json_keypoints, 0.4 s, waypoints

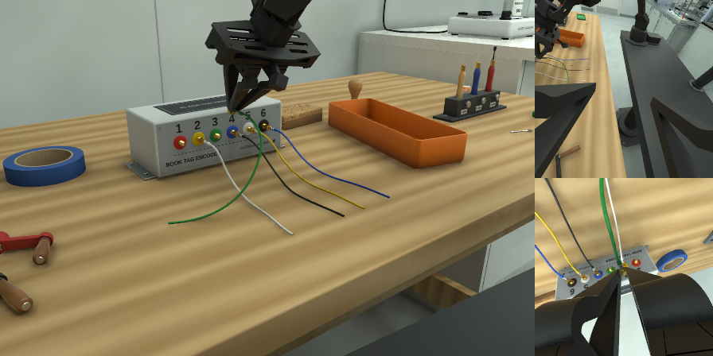R 543 -48 122, 56 22 -80, -20 97 13, 7. L 298 220 276, -20 -84 -50, -97 25 -3, 66. Camera -16 230 264, 80 -47 -37, -51 -86 -1
{"right": {"points": [475.6, -75.1, 217.7, 545.7, -61.5, 120.3, 540.3, -35.1, 123.9]}, "left": {"points": [321.6, 321.4, 336.4, 256.2, 230.9, 275.0, 339.5, 209.6, 277.7]}}

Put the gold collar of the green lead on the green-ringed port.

{"right": {"points": [498.9, -80.1, 187.4, 569.9, -70.0, 90.6, 566.6, -50.4, 92.4]}, "left": {"points": [321.5, 321.4, 336.5, 256.0, 230.9, 275.1, 339.3, 209.6, 277.7]}}
